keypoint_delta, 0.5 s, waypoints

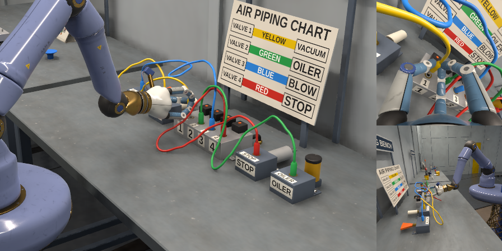R 9 614 1585, 77 21 60, 63 -12 -77, 7, tips 0 -16 146, 8 8 144, -3 8 143. Base. Camera 714, 1 40 92, 100 -1 0

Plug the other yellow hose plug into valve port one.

R505510499496502505502503497t500524487i477484482m517484484 B500500500
